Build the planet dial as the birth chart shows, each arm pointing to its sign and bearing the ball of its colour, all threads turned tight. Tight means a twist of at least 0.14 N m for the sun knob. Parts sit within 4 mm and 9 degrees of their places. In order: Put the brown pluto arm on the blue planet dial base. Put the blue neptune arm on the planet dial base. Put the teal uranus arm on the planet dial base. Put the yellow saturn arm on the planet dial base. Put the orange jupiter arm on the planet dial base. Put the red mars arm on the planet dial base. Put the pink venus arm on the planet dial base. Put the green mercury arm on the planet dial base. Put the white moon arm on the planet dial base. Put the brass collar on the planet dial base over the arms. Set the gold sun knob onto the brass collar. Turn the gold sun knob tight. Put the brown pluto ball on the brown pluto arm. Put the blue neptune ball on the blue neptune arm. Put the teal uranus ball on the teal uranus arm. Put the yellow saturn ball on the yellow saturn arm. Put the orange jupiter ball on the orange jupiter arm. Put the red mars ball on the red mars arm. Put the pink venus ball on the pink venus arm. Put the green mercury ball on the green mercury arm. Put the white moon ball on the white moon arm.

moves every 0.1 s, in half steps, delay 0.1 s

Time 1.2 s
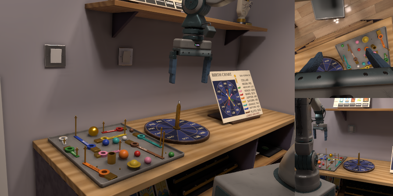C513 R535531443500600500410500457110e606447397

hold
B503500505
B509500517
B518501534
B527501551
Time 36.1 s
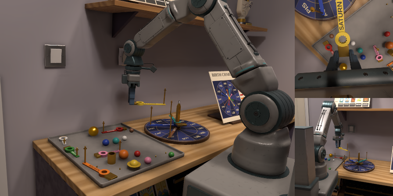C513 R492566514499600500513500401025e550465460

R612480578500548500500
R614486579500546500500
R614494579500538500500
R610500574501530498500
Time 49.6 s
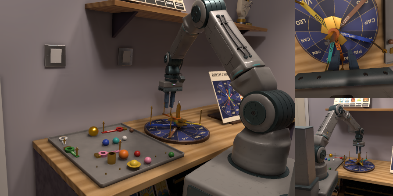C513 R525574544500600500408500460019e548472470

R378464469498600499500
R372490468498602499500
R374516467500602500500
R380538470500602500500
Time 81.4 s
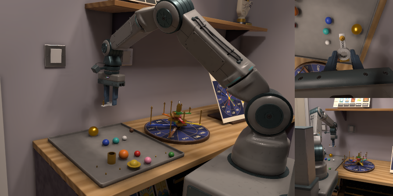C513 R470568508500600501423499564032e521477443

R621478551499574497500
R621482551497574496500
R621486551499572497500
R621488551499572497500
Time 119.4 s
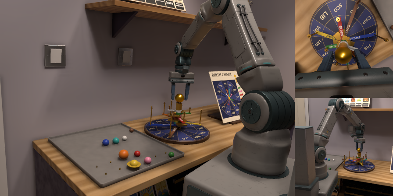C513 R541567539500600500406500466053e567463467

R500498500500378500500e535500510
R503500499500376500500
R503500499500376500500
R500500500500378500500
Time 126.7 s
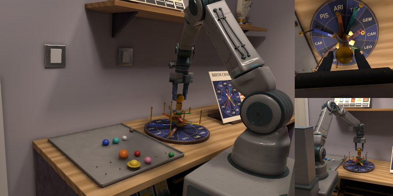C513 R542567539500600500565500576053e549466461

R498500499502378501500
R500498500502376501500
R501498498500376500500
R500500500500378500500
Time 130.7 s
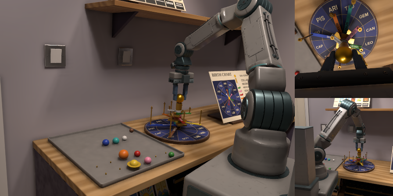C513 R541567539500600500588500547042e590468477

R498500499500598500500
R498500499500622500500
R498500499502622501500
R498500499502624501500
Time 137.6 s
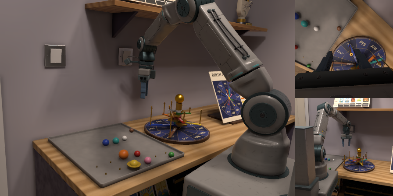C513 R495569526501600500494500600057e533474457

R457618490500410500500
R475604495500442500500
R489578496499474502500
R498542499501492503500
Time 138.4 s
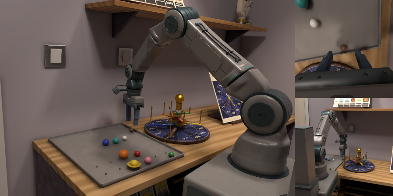C513 R487594524500600500442500582057e528484464

R499504497500484500500
R501514498500472500500
R500532500500474500500
R500548500500486500500
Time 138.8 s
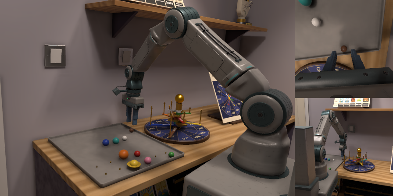C513 R487596523500600500432500573036e528485466

R500548500500494500500e494524519
R502536501e496518516
R502518501e498510508
Re498504503
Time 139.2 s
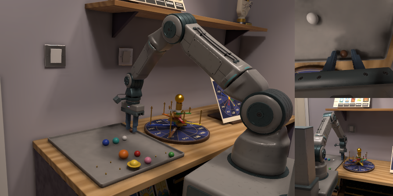C513 R487605523500600500429500570036e527489469

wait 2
R500500500
hold
R500500500500500500464
hold
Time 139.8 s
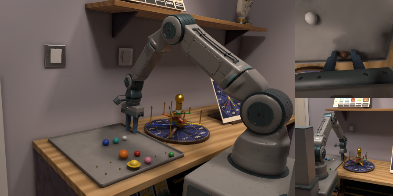C513 R487605523500600500429500571036e527489469

hold
hold
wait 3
R502470501
R505438498
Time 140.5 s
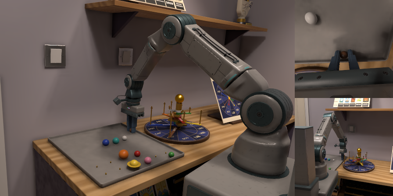C513 R487605523500600500429500571020e527488468

R518402492
R535388483
R554386473
R575398464
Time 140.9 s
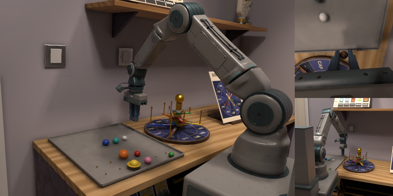C513 R492585521499600501429499571020e536473460

R593420456
R608440450
R616462448
R617478450
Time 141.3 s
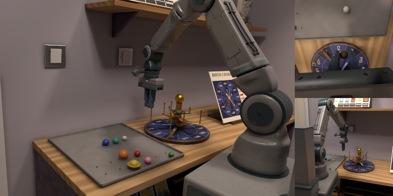C513 R512569512499600501429499570020e552459449

R596500459
R568514469
R532514483
R510506494
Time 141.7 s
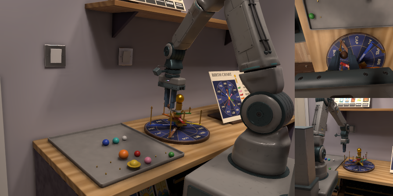C513 R529569504500600500429499571020e561454444

hold
R502500501
R502502501
R502512501
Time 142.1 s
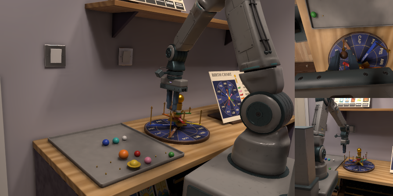C513 R530569504500600500429500570020e561454444

R501524498
R501526498
R501520498
R500518500
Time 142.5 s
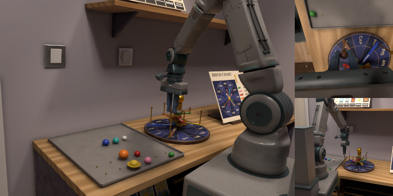C513 R530574504500600500429500570020e559455446

R499516502
R500510500
hold
hold
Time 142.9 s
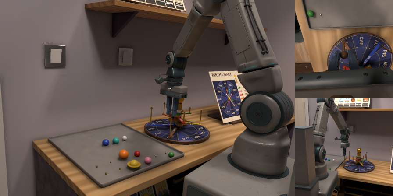C513 R530576504500600500429500570020e558456447

hold
R500500500500500500523
hold
hold
hold
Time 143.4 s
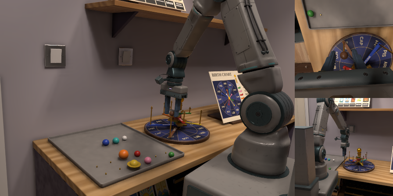C513 R530576504500600500429500570043e558456447

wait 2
R502476501
R494452499
R459446487
R420462472
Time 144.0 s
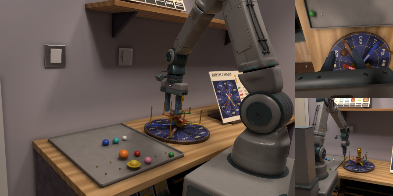C513 R529570504500600500429499571043e560454443

R392482463
R384498461
R382508462
R382516462
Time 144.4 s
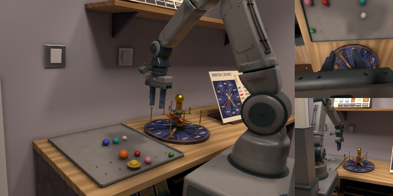C513 R507567496500600500429500570043e551456441

R384524461
R388532463500500500500
R390544464
R396556465
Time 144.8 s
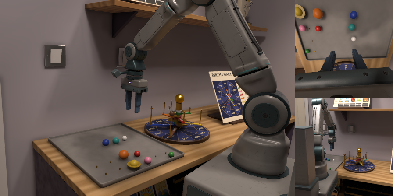C513 R483572488500600500429500571043e537464441

R411572471
R428584476
R455580486
R479562493
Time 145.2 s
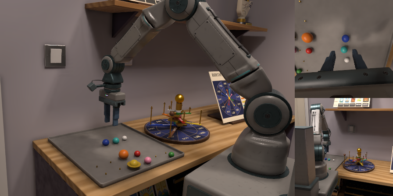C513 R466588482500600500429500571043e523476443

R494532499
R500512500
hold
hold
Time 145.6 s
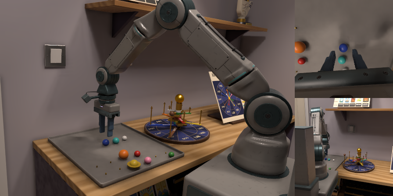C513 R465594482500600500429500571043e521478444

R501522498
R498544495
R497554496
R498542499
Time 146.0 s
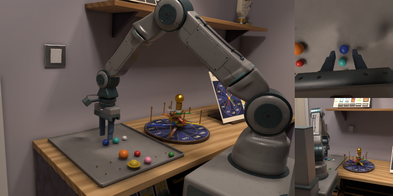C513 R465600481500600500429500571043e518482445

R502524501
R502508501
hold
hold
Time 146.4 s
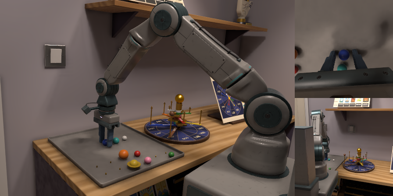C513 R465604481500600500429500571043e517483445

hold
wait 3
R499500502500500500460
R499500502500500500460
R500500500500500500474
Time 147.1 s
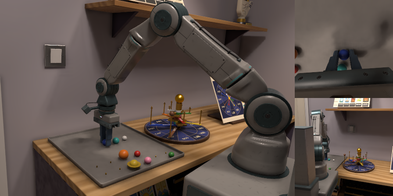C513 R465604481500600500429500571026e517483445

hold
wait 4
R502474501
R504446505e526472498
R513416514
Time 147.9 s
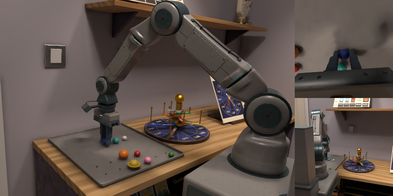C513 R465599482500600500429500570026e519480445

R524400527
R541398546
R554408560
R565426573
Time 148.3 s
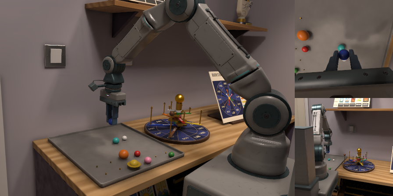C513 R472579490500600500429499571026e530470445

R571438578
R575452583
R578462587
R579472589
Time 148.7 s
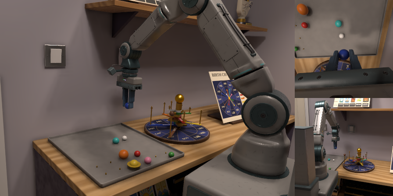C513 R487569507500600500429500571026e539466450

R580480590
R580490590
R576498586
R561508568
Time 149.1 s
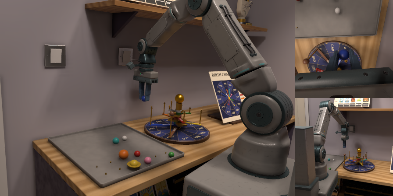C513 R504566526500600500429500571026e545467459

R542514548
R520512525
hold
hold
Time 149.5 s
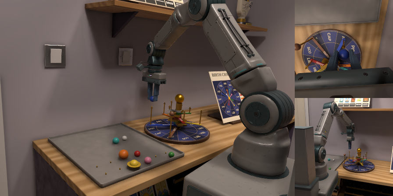C513 R509568532500600500429500571026e546469463

hold
R497514496
R497528494
R496532495
